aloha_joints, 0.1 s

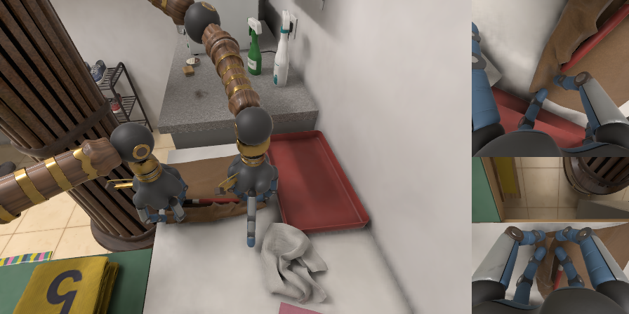R joints 62 61 -114 116 53 -84 -7, 513 -215 840, 0 0 -100, 34 94 0, 36, tips 0 -28 179, 27 0 179, 0 28 179, -27 0 179. L joints 3 61 -83 59 61 -81 72, 733 -95 840, 0 1 -100, -97 -26 0, 23, tips 0 21 179, 146 0 157, 0 -22 179, -146 0 157. Torso joints 451. Base. Camera 834 -444 1419, -26 62 -74, 94 33 -5
[0.052, 1.061, -1.454, 1.023, 1.069, -1.408, 1.250, 0.12, 0.000, 0.021, 0.179, 0.146, 0.000, 0.157, 0.000, -0.022, 0.179, -0.146, 0.000, 0.157, 1.086, 1.057, -1.996, 2.030, 0.921, -1.465, -0.129, 0.18, 0.000, -0.028, 0.179, 0.027, 0.000, 0.179, 0.000, 0.028, 0.179, -0.027, 0.000, 0.179, 0.451, 0.000, 0.000, 0.000]

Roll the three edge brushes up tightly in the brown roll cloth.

[0.052, 1.061, -1.454, 1.023, 1.069, -1.408, 1.250, 0.12, 0.000, 0.020, 0.179, 0.146, 0.000, 0.158, 0.000, -0.020, 0.179, -0.146, 0.000, 0.158, 1.086, 1.058, -1.996, 2.030, 0.921, -1.465, -0.128, 0.18, 0.000, -0.026, 0.179, 0.026, 0.000, 0.179, 0.000, 0.026, 0.179, -0.027, 0.000, 0.179, 0.451, 0.000, 0.000, 0.000]
